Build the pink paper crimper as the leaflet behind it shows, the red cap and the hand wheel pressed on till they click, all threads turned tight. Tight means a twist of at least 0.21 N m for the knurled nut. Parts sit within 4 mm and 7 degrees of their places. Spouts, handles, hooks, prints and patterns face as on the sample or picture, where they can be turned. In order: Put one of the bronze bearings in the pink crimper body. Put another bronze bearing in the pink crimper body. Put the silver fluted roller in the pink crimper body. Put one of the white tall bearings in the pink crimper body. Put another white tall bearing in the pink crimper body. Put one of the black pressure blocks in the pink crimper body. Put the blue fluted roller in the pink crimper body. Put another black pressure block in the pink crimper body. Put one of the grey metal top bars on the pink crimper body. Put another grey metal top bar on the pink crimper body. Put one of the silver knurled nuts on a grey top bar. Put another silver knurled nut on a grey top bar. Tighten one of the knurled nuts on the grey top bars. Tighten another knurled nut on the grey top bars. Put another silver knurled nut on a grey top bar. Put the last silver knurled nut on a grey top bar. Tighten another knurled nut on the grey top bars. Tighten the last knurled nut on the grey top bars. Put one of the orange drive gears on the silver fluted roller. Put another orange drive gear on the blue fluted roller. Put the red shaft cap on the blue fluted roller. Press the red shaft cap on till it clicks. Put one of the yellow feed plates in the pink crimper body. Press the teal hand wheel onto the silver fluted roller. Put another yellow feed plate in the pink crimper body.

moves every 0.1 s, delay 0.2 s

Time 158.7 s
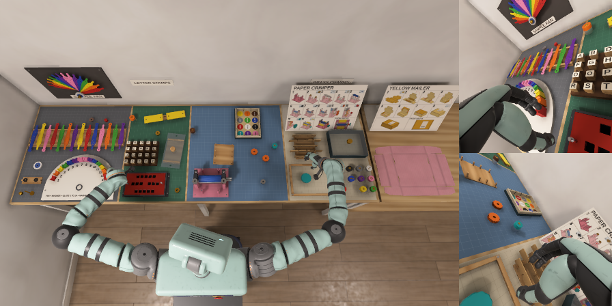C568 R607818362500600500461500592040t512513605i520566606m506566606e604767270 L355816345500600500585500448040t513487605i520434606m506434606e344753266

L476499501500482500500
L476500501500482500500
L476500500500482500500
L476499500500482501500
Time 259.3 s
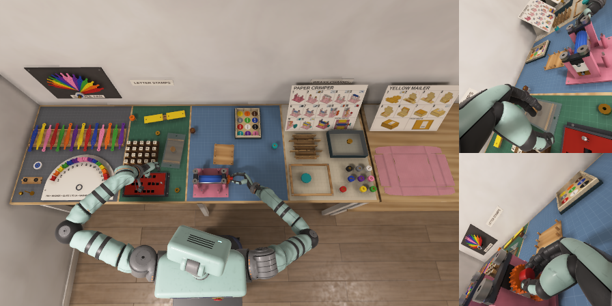C568 R504832346400501500500531595011t512524604i520549606m505547605e592813266 L405805346499600500437500422037t513486604i520436605m505436605e346753271

R497499499t502513496i499492497m500495497 L483500498500493500500t500509500i500491500m500490500
R496498499t501504499i500498499m500498499 L470502497500488500500t500511500i500490500m500490500
Rt500499500i500501500m500501500 L458504497500484500500t500508500m500493500
Rt500499500i499502500m500502500 L451505497500482500500
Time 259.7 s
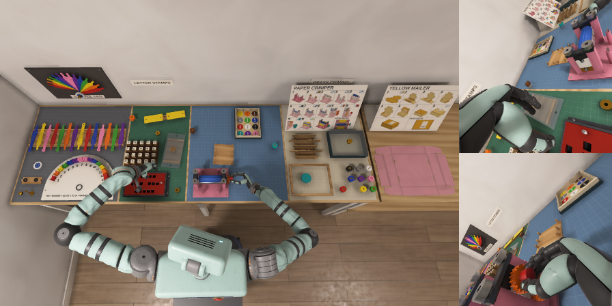C568 R504833346400501500501531595011t512524604i521549606m505547605e592813266 L399806346500600500443500418049t513491605i520430606m505429606e345753268

R500498499t500498500i499502500m500502500 L449506496500481500500
Rt500498500i500502500m500502500 L449506496500481501500
R502499499t500495500i500507500m500507500 L449505497500481501500
R503499499t501493500i500511500m500512500 L449505497501481500500
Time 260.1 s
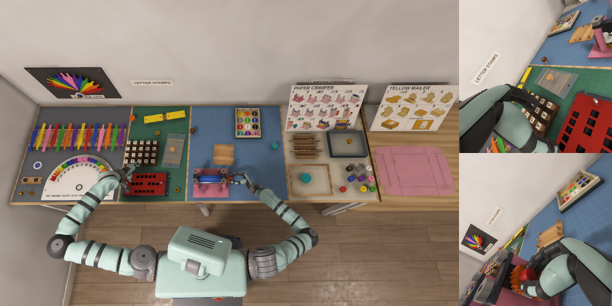C568 R503832346400501500500531595016t512522605i520551606m505550605e592813267 L378809345500600500468500405059t513497605i520425606m505425605e343750258

R504499499t501496500i500509500m500510500 L449505496501481500500
R510498499t501499500i500504500 L449505496500481501500
R515497499 L450505497500481501500
R518490499 L449505497500481501500
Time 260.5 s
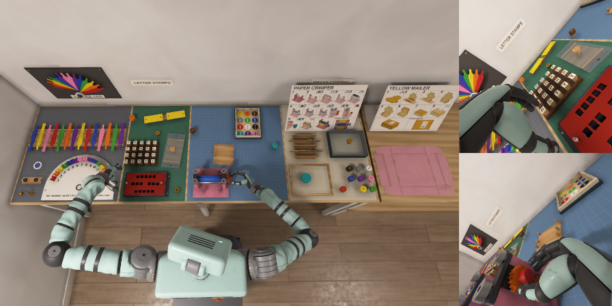C568 R505832346400501500500531595032t513516605i520561606m505561605e592813266 L355812344501600500497500400059t513497605i520425606m505425605e342748251

R518483499501499499500t500499500i500502499m500502500 L449505497500481501500
R512482498505495496500t500493500i500507499m500507500 L450505497500481500500
R506486498510492492500t500487500i500513500m500512500 L450505497500481500500
R503491497512491490500t500483500i500516500m500516500 L451505497500481501500
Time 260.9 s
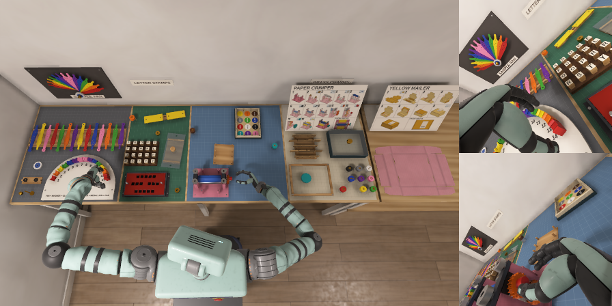C568 R512828345400502499499530596034t513516605i520562605m505563605e595811263 L332815343500600500526500403059t513497605i520425606m505425605e342749250

R503494497512490490500t500487500i500513500m500513500 L455505497500483501500
R503495497511490490500 L466503498500487501500
R503495496511490491500 L479501499500491501500
R503495496512490491500t500499500 L490499499
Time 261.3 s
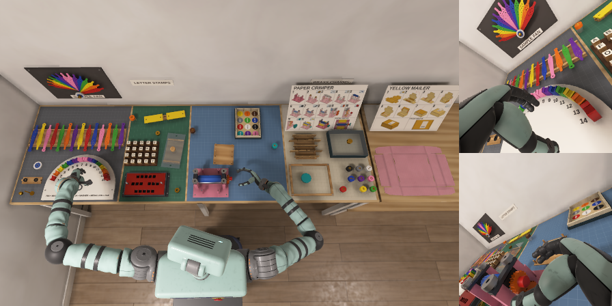C568 R514825344403519486488513598068t513499605i520580605m505580605e596808264 L310818342501600500550499414059t513497605i520425606m505425605e342752253

R503494496512490490500
R503495496511490490500e502491509 L501498499
R503495496511490490500
R502495496511490490500
